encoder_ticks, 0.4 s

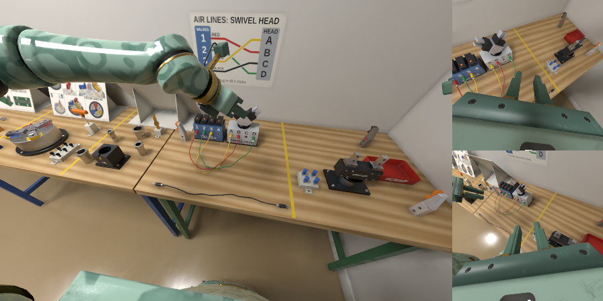R joints 154 84 -114 114 -88 82 -29, 430 -329 1336, 59 49 -64, 64 -76 0, 26. L joints 117 37 -102 116 -119 54 31, 505 31 1211, 53 -52 -68, -70 -71 -1, 26. Torso joints 395. Base. Camera 127 13 1434, 70 10 -71, 14 -99 0
3795,3001,752,3343,1052,2982,1717,26,3378,2473,890,3363,690,2660,2400,26,395,0,0,2048

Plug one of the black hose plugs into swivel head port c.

3796,3001,752,3344,1051,2982,1719,26,3327,2356,930,3348,708,2618,2366,26,395,0,0,2048
